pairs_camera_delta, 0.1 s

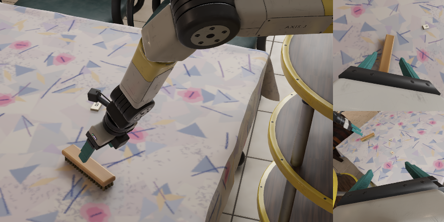R 212 -311 1718, -65 75 9, -49 -51 71, 110. L -174 96 1400, -39 46 80, 72 -40 57, 77. Camera 1532, 3 -81 -59

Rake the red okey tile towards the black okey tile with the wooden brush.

R: rotation rx=+0.0 ry=+0.0 rz=+0.0 | L: position x=-5 y=+22 z=+16 rotation rx=+0.0 ry=-0.2 rz=-0.2
